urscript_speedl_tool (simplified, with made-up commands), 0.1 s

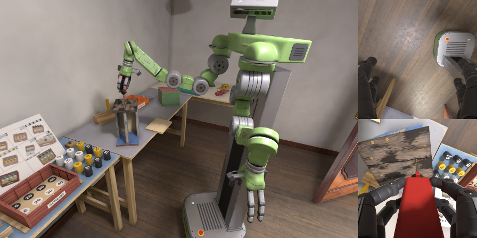R -339 390 1133, -26 96 0, -1 0 -100, 34, tips 19 -24 145, 18 26 145, -18 24 145, -18 -25 145. L 267 554 450, 0 100 0, -17 0 99, 126, tips 18 74 147, 18 -74 147, -18 -74 147, -18 74 147. Base. Camera 1620, 2 47 88, 100 -5 0

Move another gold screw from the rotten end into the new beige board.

right: speedl(in_tool([-0.019, -0.002, -0.054, 0.00, 0.00, 0.00]), a=5)
right: rq_move(215)
right: set_thumb([0.000, 0.000, 0.000])
right: set_index([0.000, 0.000, 0.000])
right: set_middle([0.000, 0.000, 0.000])
right: set_ring([0.000, 0.000, 0.000])
left: speedl(in_tool([0.007, 0.003, 0.000, 0.00, 0.00, 0.00]), a=5)
left: rq_move(0)
left: set_thumb([0.000, 0.000, 0.000])
left: set_index([0.000, 0.000, 0.000])
left: set_middle([0.000, 0.000, 0.000])
left: set_ring([0.000, 0.000, 0.000])
set_base([0.000, 0.000, 0.00])
